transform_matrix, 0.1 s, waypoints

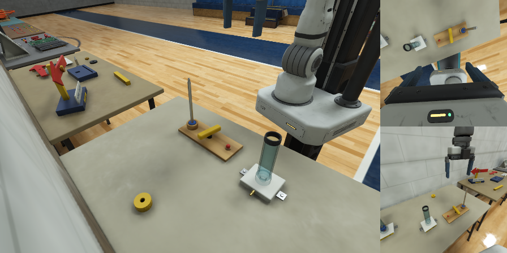R 409 61 399, 0 0 -100, 0 -100 0, 110. Base. Camera 762 509 519, -31 -73 -61, -90 44 -7
matrix: 1.000 0.000 -0.001 0.409 0.000 -1.000 0.000 0.061 -0.001 0.000 -1.000 0.399; gripper: 0.110
base: 0.000 0.000 0.000

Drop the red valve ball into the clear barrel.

matrix: 1.000 0.000 0.000 0.408 0.000 -1.000 0.000 0.061 0.000 0.000 -1.000 0.400
base: 0.037 0.000 0.000
